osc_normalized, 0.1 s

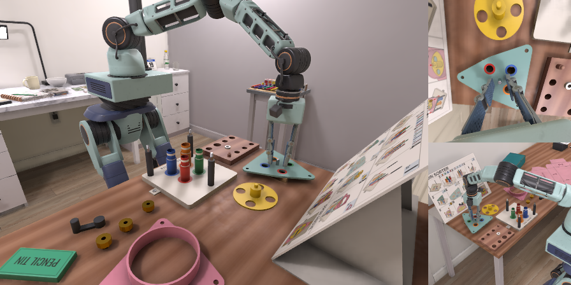R 635 119 826, 0 0 -100, -93 -37 0, 32. Base. Camera 895 -495 1153, -59 70 -40, 76 65 2

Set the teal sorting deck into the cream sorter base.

[0.002, -0.002, 0.000, 0.000, 0.000, 0.000, 1.00, 0.000, 0.000, 0.000]
